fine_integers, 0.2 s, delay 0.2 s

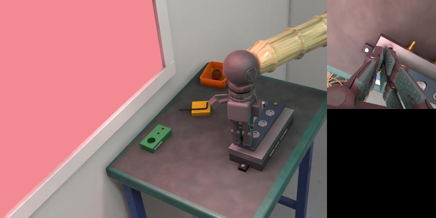R 696 96 887, 0 0 -100, 38 -92 0, 8. Camera 119 808 1746, 61 -48 -62, -69 -71 -13
69574,9607,88736,-30782,-6126,59,761

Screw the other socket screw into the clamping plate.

69530,8390,88712,-30617,7152,-2,0
